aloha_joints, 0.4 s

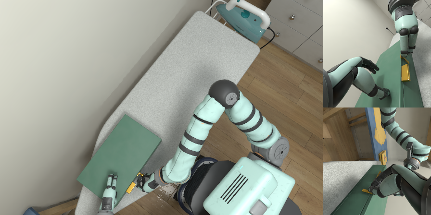R joints 142 37 -97 118 -128 48 -159, 437 126 964, 57 -1 -82, 0 100 -1, 2, tips 16 29 105, 17 40 104, 4 46 104. L joints 44 69 3 120 118 -76 13, 508 207 983, 23 -33 -91, -52 75 -40, 54, tips 12 -6 104, 18 -73 105, 4 -73 105. Torso joints 126. Base. Camera 391 49 1921, 15 -20 -97, -83 -56 -1
[0.773, 1.200, 0.053, 2.096, 2.053, -1.323, 0.232, 0.67, 0.012, -0.006, 0.104, 0.018, -0.073, 0.105, 0.004, -0.073, 0.105, 2.477, 0.642, -1.686, 2.056, -2.241, 0.836, -2.772, 0.02, 0.016, 0.029, 0.105, 0.017, 0.040, 0.104, 0.004, 0.046, 0.104, 0.126, 0.000, 0.000, 0.000]

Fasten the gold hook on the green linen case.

[0.761, 1.189, 0.057, 2.098, 2.044, -1.317, 0.223, 0.79, 0.012, 0.003, 0.104, 0.018, -0.073, 0.105, 0.004, -0.073, 0.105, 2.474, 0.639, -1.687, 2.049, -2.244, 0.831, -2.774, 0.28, 0.012, 0.021, 0.105, 0.018, 0.056, 0.106, 0.004, 0.056, 0.105, 0.126, 0.000, 0.000, 0.000]
